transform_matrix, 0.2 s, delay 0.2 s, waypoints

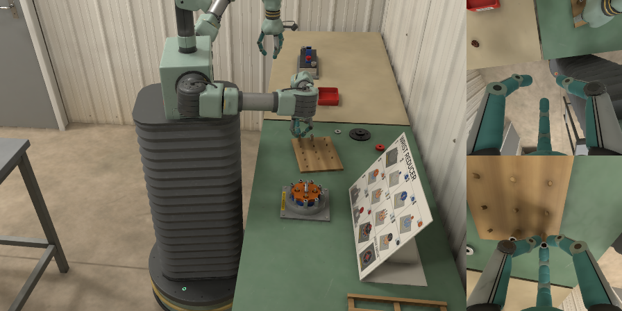R 454 57 913, 0 0 -100, -92 39 -1, 10, tips 0 -13 146, 11 6 147, -11 6 146. L 355 252 1195, 0 0 -100, 22 -97 0, 45, tips 0 31 147, 27 -15 147, -27 -15 147. Base. Camera 169 -1532 1965, 0 81 -59, 100 -3 -4
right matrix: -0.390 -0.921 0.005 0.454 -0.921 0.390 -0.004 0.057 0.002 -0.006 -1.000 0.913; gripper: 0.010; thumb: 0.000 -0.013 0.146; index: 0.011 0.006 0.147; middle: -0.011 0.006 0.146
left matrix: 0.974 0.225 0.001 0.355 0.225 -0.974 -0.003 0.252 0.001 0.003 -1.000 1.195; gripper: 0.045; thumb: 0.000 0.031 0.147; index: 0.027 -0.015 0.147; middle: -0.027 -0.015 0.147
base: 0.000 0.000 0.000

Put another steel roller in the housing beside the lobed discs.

right matrix: -0.391 -0.921 0.005 0.445 -0.921 0.391 -0.004 0.018 0.002 -0.006 -1.000 0.956; gripper: 0.000; thumb: 0.000 -0.003 0.141; index: -0.002 -0.002 0.139; middle: 0.003 -0.001 0.138
left matrix: 0.971 0.238 0.004 0.355 0.238 -0.971 -0.002 0.252 0.003 0.003 -1.000 1.195; index: 0.027 -0.016 0.147
base: 0.000 0.001 -0.001
